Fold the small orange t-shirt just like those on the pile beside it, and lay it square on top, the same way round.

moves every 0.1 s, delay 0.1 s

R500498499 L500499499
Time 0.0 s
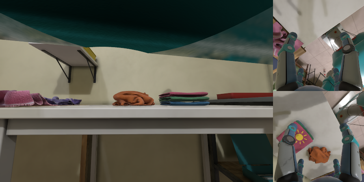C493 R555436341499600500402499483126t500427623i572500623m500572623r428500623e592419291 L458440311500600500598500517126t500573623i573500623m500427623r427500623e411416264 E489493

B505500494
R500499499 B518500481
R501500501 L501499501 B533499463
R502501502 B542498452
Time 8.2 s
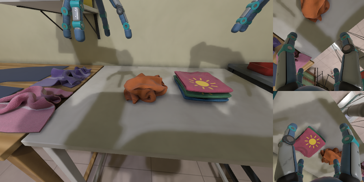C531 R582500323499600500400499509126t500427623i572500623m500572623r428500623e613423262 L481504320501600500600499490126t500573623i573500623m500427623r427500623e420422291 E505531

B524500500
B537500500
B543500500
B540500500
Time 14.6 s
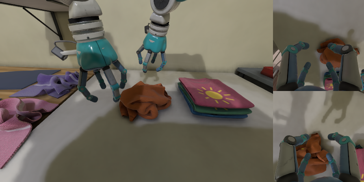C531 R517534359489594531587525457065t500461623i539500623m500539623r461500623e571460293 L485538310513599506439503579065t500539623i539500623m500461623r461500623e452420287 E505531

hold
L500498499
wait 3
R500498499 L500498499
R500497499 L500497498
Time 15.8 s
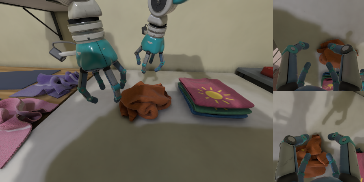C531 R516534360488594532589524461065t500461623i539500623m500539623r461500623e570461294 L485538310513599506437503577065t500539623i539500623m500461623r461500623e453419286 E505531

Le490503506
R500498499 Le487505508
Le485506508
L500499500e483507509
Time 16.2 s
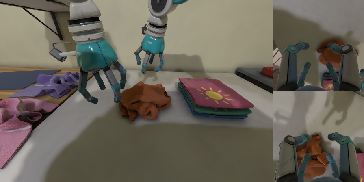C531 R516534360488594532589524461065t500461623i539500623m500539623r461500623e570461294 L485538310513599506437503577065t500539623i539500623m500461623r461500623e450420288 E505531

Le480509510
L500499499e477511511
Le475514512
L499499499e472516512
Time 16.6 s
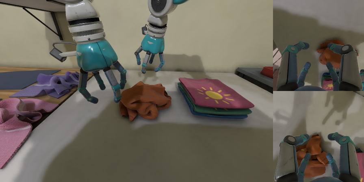C531 R516534360488594532589524461065t500461623i539500623m500539623r461500623e570461294 L485538310513599506437504577065t500539623i539500623m500461623r461500623e441424292 E505531

Le470522513
Le469527513
L500499499e470530512
L500500499e472531510
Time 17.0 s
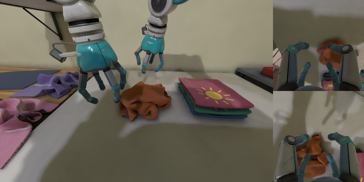C531 R516534360488594532589524461065t500461623i539500623m500539623r461500623e570461294 L485538310513599506437504577065t500539623i539500623m500461623r461500623e428433298 E505531

R500499499t500505500i495500500m500495500r505500500 L500500499t500495500i494500500m500506500r506500500e478530508
R499502500 L501503500500499500500t500488500i488500500m500512500r512500500e490521506
R497505501i495500500m500495500r505500500 L502506501i488500500m500512500r512500500
R497507501t500504500i495500500m500495500r505500500 L504508502500500501500t500495499i491500498m500509498r509500498
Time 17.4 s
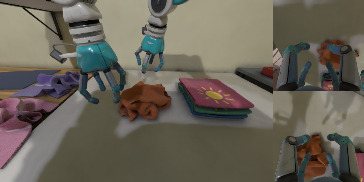C531 R516535360488594532589524461059t500464623i537500623m500537623r463500623e570462294 L485539310513599506436503577056t500534623i535500623m500465623r465500623e419444302 E505531

R496507501t500504500i495500500m500495500r505500500 L504509502t500499500i499500500m500501500r501500500
R496508501t500504500 L505511502t500495499i492500498m500508498r508500498
R496510501t500505499i492500498m500492498r508500498 L505512502501500500500t500484494i478500491m500522491r522500491
R497510502t500500501i499500500m500499500r501500500 L505512504t500499501i500500501m500500501r500500501
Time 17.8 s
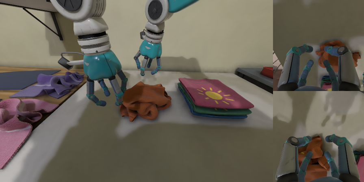C531 R514539361488594532589524461049t500469623i531500623m500531623r469500623e567465294 L487544311512599506436503577041t500528622i527500622m500473622r473500622e422448303 E505531

R497510501501499500500t500500501 L505512504
R497511500i502500501m500502501r498500501 L505512503
R498511501t500501500 L505512503501500501500t500503501
R498510501 L505512504m500498500r498500500
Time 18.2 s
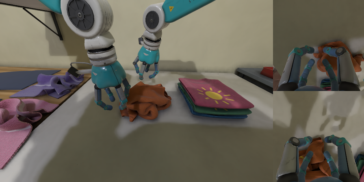C531 R513545361488594532589525462047t500470624i530500623m500530623r470500623e565470294 L489550313512599507436502577037t500526623i525500623m500475623r475500623e425453305 E505531

R498510500 L505511503500500501500
R499509500 L504510503
R499508500 L504509502500500501500
R499507500 L503507502
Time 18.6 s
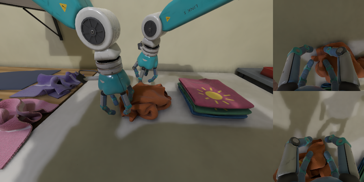C531 R512550362488594532589524462046t500470623i530500623m500530623r470500623e563474294 L491555315510599507436501577040t500527623i526500623m500473623r474500623e429457306 E505531

R500505499 L503505502
hold
R500499499
hold
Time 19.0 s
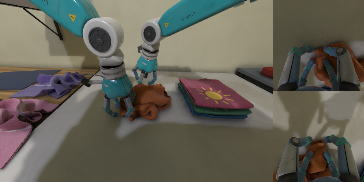C531 R512552362488594532589525462046t500470623i530500623m500530623r470500623e562476293 L493558316510599507436501577040t500527623i526500623m500473623r474500623e431460306 E505531

hold
L500499499
L500501499
L500503499
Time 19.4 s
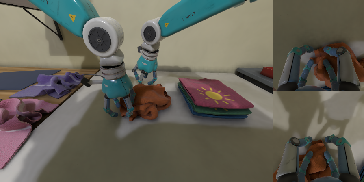C531 R512552362488594532589525461046t500470623i530500623m500530623r470500623e562476293 L493558316510599507436501577040t500527623i526500623m500473623r474500623e431460307 E505531

L499504500
L499504500
L500504499
L500504499
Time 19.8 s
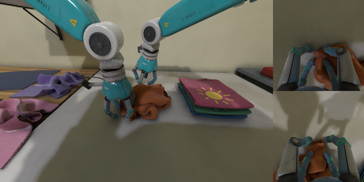C531 R512552362488594532589525461046t500470623i530500623m500530623r470500623e562476293 L492560316510599507436501577040t500527623i526500623m500473623r474500623e431461307 E505531

L500504499
L500504499
L499505499e505503501
L500499499r499500501
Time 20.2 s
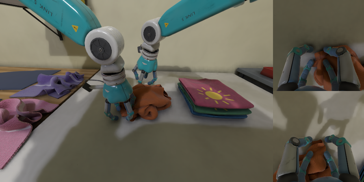C531 R512552362488594532589525462046t500470623i530500623m500530623r470500623e562476294 L493562316510599507436501577040t500527623i526500623m500473623r474500622e431463307 E505531

L500498500
hold
hold
Lr498500501
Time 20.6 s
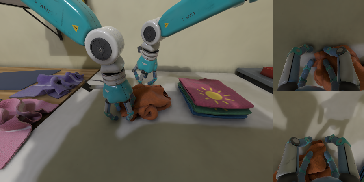C531 R512552362488594532589525461046t500470623i530500623m500530623r470500623e562476293 L493562316510599507436501577040t500527623i527500623m500473623r474500623e432462307 E505531

hold
hold
hold
R500499499
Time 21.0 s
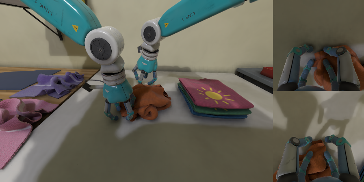C531 R512552362488594532589525462046t500470623i530500623m500530623r470500623e562476294 L493562316510599507436501577040t500527623i527500623m500473623r474500623e432462307 E505531

R500501499 Lr498500501
R500504499
R500505499499500500500 Lr497500502
R499504499
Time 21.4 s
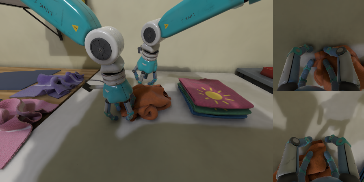C531 R512553362488594532589525461046t500470623i530500623m500530623r470500623e562477293 L493562316510599507436501577040t500527623i527500623m500473623r474500623e432462307 E505531

R499504499499500499500
R500504499 Lr497500501
R500504499
R500504499500500500500
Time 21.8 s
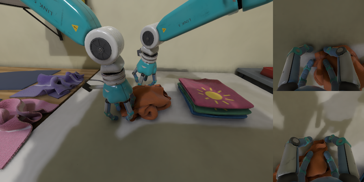C531 R512556362489595531589523461046t500470623i530500623m500530623r470500623e560479293 L493562316510599507436501577040t500527623i527500623m500473623r474500624e432462307 E505531

R499504499499500500500
R499504499
R500504500
R500504500500500499500
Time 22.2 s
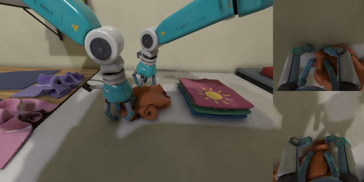C531 R512558362489595530589523461046t500470623i530500623m500530623r470500623e559481293 L493562316510599507436501577040t500527623i527500623m500473623r474500624e432462307 E505531

R500504499 Lr497500500
R500505499499500500500
R500498500500500500500 L500499500
hold
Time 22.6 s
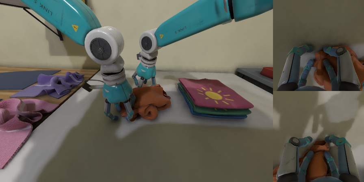C531 R512560362489595529589522461046t500470623i530500623m500530623r472500622e557483292 L493562316510599507436501577040t500527623i527500623m500473623r473500623e432462307 E505531

Rr497500501
Lr498500501
hold
hold
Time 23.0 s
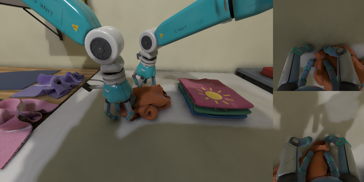C531 R512559362489595529589522461046t500470623i530500623m500530623r471500623e558483292 L493562316510599507436501577040t500527623i527500623m500473623r473500623e432462307 E505531

Rr497500501 Lr499500501
R501499499t500506500i494500500m500495500r504500501 Lt500495500i494500500m500505500r505500500
Rr504500500 L500500499
Rt500506500i494500500m500494500r505500500 Lt500495500i494500500r506500500
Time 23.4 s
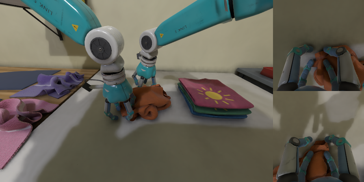C531 R512559362489595529589522461044t500472623i529500623m500529623r472500623e558482292 L493562316510599507436501577038t500526623i526500623m500474623r473500623e432462307 E505531

Rt500506500i494500500m500494500r505500500 L500500499t500495500i494500500m500505500r505500500
Rt500506500i494500500m500494500r505500500 L500500499t500495500i494500500m500505500r505500500
Rt500506500i494500500m500494500r505500500 L500500499t500495500i494500500m500505500r505500500
Rt500506500i494500500m500494500r505500500 L500500500t500495500i494500500m500505500r505500500
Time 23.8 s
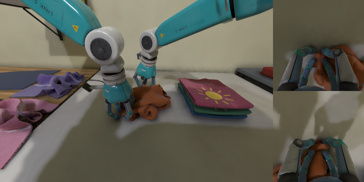C531 R512559362489595529589522461030t500480623i522500624m500523624r477500623e558482292 L493562316510599507436501577025t500519623i519500624m500480623r479500623e432462307 E505531

Rt500506500i494500500m500494500r505500500 L500500500t500495500i494500500m500505500r505500500
Rt500506500i494500500m500493500r505500500 L500500499t500495500i494500500m500505500r506500500
Rt500506499i493500499m500493499r506500499 Lt500495500i494500500m500505500r505500500
Rt500506499i493500499m500493499r506500499 L500501499t500495500i494500500m500505500r506500500
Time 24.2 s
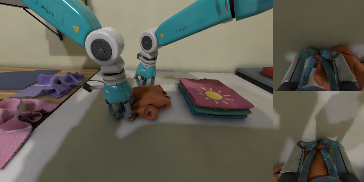C531 R512559362489595529589522461016t500487624i516500624m500516624r482500624e558482292 L493563316510599507436501577014t500513623i512500624m500485623r485500623e432462307 E505531

Rt500505500i494500499m500493499r506500500 Lt500494500i494500500m500506500r506500500
Rt500504500i494500499 Lt500494500i494500501m500506500r506500500
Rt500504500i495500500m500494500r505500500 Lt500494499i493500501m500507499r507500499
Rt500505500i494500499m500493499r506500500 L500501500t500492499i492500500m500508499r508500499
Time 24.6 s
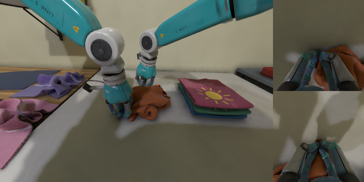C531 R512559362489595529589522461004t500493623i510500624m500511624r488500623e558482292 L493563316510599507436501577006t500508625i506500624m500489625r489500625e432462307 E505531

R500500500t500505500i493500499m500492499r506500500 Lt500491498m500511500r510500500
R499501500499500500500t500506499i490500500m500492500r506500499 L501501500m500510500r510500500
R499502501t500506499i489500500m500496498r509500501 L500501500t500487493i487500494m500517494r517500494
Ri488500498r510500500 Lt500474483i465500477m500533476r533500476
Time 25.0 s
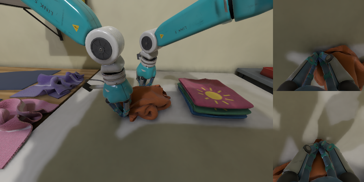C531 R512560362489595529589522461001t500495625i510500627m500510627r491500625e557483292 L493562316510599507436501577001t500507627i505500627m500493628r493500627e432462307 E505531

Rt500505497m500494496r511500498 L499501499t500464470i451500454m500546453r545500453
Rt500515491i477500488m500479492r520500487 Lt500462466i448500445m500548445r546500446
Rt500526481i460500472m500463477r535500471 L499501500t500463466
R501501499t500535470i449500451m500452457r545500451 Lm500547446r545500447
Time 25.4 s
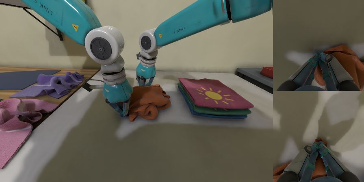C531 R511560363489595529589522461000t500495626i507500628m500507625r493500628e557483292 L493562316510599507436501577000t500505626i504500627m500494627r496500626e432462307 E505531

Rt500536467i448500445m500451449r546500447
Rm500452447 Lr545500448
Rm500452447
hold
hold
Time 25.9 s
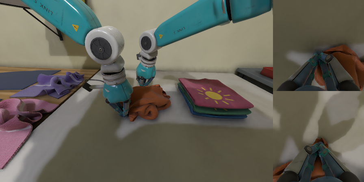C531 R511560362489595529589522461000t500497624i506500628m500504627r494500627e557483292 L493562316510599507436501577000t500505625i504500627m500494627r496500626e432462307 E505531

hold
hold
hold
hold
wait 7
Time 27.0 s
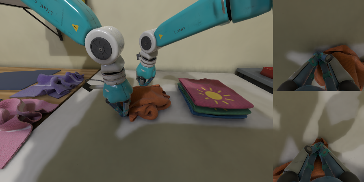C531 R511560362489595529589522461000t500497624i506500628m500504627r494500627e557483292 L493562316510599507436501577000t500505625i504500627m500494627r496500626e432462307 E505531

hold
hold
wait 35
R501497499 L498497499
R501493499 L497493498
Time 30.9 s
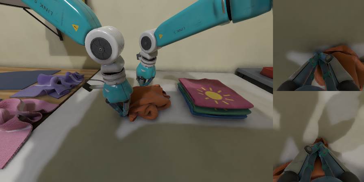C531 R511560362489595529589522461000t500497624i506500628m500504627r494500627e557483292 L493562316510599507436501577000t500505625i504500627m500494627r496500626e432462307 E505531

R500489499 L497489497t500465470i451500451m500546452r544500453
R500486499 L497486497t500470476i456500462m500541462r540500463
R499485498 L496484497t500467472i453500455m500544456r543500457
R499485498 L495483497t500465469i450500449m500546450r545500451
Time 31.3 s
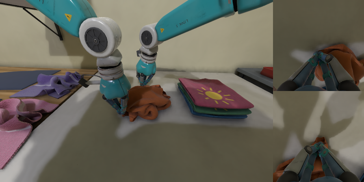C531 R512556362489595529589522461000t500497624i506500628m500504627r494500627e558480293 L491557315510599507436501577000t500505625i504500627m500494627r495500627e430459306 E505531

R499484499 L494483497t500464466i449500445m500547446r546500447
R498484498t500500499i496500498m500498498r503500497 L494483496t500498498i497500498m500503496r502500497
R497484498t500499498i498500496m500499496r502500497 L493482496i499500496
R497484498m500499496 L493482497t500497498i498500496
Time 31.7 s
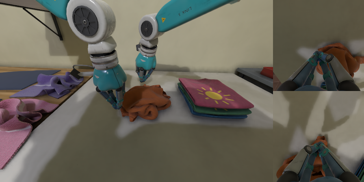C531 R511549361489595529589522461000t500495625i507500628m500505627r492500627e560475293 L488550314510599507436501577001t500507625i505500627m500493627r494500626e426454305 E505531

R496485498t500505496i490500492m500492493r510500494 L493484497t500490494i488500490m500514491r513500491
R495485498t500510494i484500489m500486490r516500490 L492485498t500488493i485500490m500516490r515500490
R495486498t500505497i490500494m500492495r510500494 L492485498t500492495i489500493m500512493r511500493
R496488498i491500495m500493496r509500495 L493487497t500495497i493500496m500507496r507500496
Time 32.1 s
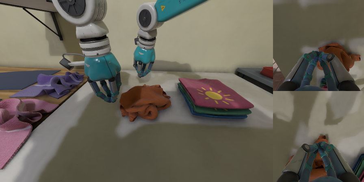C531 R509543361489595529589522461000t500496623i508500625m500506624r492500625e560471293 L485544313510599507436501577000t500506624i506500625m500493625r494500625e421449304 E505531

R496489498 L494488498t500494497m500508496
R497490498t500504498i491500495r509500496 L495490498t500494496m500509495e495491496
R498494499 L497494498
hold
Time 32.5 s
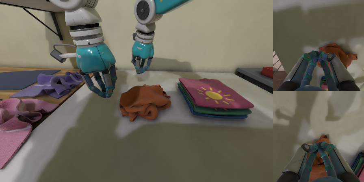C531 R507539361489595529589522461000t500495623i508500625m500506624r492500625e560468293 L483539313510599507436501577001t500507624i507500625m500493625r493500625e418445302 E505531

Rr508500495 L500499500t500494497
hold
Ri492500495
Rr508500496
R500498498 L500499498 B501500500
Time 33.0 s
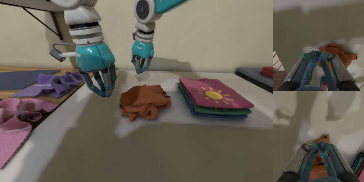C531 R507539361489595529589522461000t500495623i508500625m500506624r492500625e560468293 L482539313510599507436501577001t500507624i507500625m500493625r493500625e418444302 E505531

R500498495i492500496 L499499496 B503500500
R500498493t500503497 L499499493t500494497i493500496m500508496 B506500500
R499499490 L499498490r507500496 B509500500
R499499488r508500496 L499498488 B511500500
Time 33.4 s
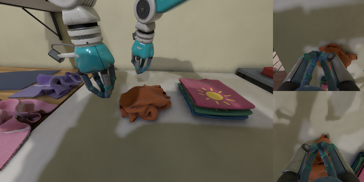C531 R507539359489595529589522461000t500495623i509500625m500506624r492500625e561467294 L482539311510599507436500577001t500507624i507500625m500493625r493500625e418444302 E505531

R499499486 L499499487t500495497 B513500500
R499498486 L499499486m500508495 B514500500
R499498486 L499499486i494500496 B513500500
R499498488 L499498488t500495497 B511500499
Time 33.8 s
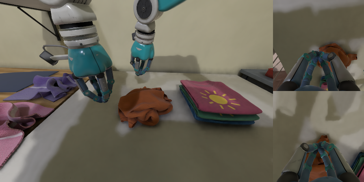C531 R507539354489595529589522461000t500495622i508500625m500506624r492500625e564464294 L482539306510599507436501577001t500507624i507500625m500493625r493500624e418443301 E505531

R499499490 L500498490r506500496 B509500499
R500499492 L500498493 B507500499
L500499496
hold
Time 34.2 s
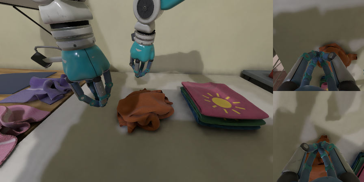C531 R506539349490595529589522461000t500495622i508500625m500506624r492500625e566461293 L481539302510599507436501577001t500507623i507500624m500493624r493500624e418442301 E505531

Rr507500496 Lm500507496
R499498499
Lr506500497
Lt500496497
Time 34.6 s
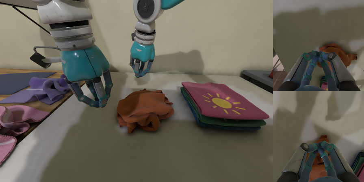C531 R506539349490595529589522461000t500495622i508500625m500506624r492500625e566461294 L481539301510599507436501577001t500507623i507500624m500493624r493500624e418443301 E505531

hold
hold
Li495500497
hold
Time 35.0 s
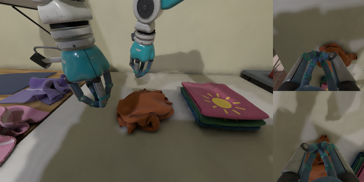C531 R506539349490595529589522461000t500495622i508500625m500506624r492500624e565461294 L481539301510599507436501577002t500507623i507500624m500492624r493500624e418443301 E505531

Rm500494496
R500498499499501500500t500496501i500500499m500501499r500500499 L498497499t500502499i501500499m500501498r499500499
R501498499498502500500t500475504i521500503m500522503r478500503 L495495499t500520502i520500502m500482501r480500502
R501499500498503500500t500459502i540500501m500541501r460500501 L493494499t500533501i536500501m500466500r464500501
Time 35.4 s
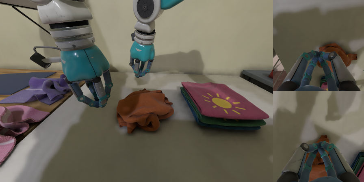C531 R506539349490595528589521460000t500494622i509500625m500506623r491500624e565462294 L481539301510599507436501577002t500508623i507500624m500492624r493500624e418442301 E505531

R501499500498503499500t500461499i541500498m500542499r459500499 L493494498t500533500i536500500m500465500r464500500
R501499499497504499500t500475497i528500496m500529497r472500497 L492493498499500500500i524500498r476500498
R502499499496505500500t500490498i513500497r487500497 L491492499r489500498
R502500500496505500500m500505499r496500498 L491492499t500502499i504500499m500496499
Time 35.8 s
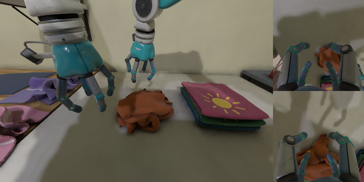C531 R507539350492596525587519455080t500452623i546500625m500546624r453500625e564462294 L478537301510599507436501577069t500542623i541500624m500460624r459500625e414441299 E505531

R502500500497505500500i501500499 L490491499i501500500r499500500
R502500499496505499500 L489491499t500499500
R501500499496505499500 L489490499499500501500i499500500r501500500
R501500500496505499500t500501500r501500500 L489490498
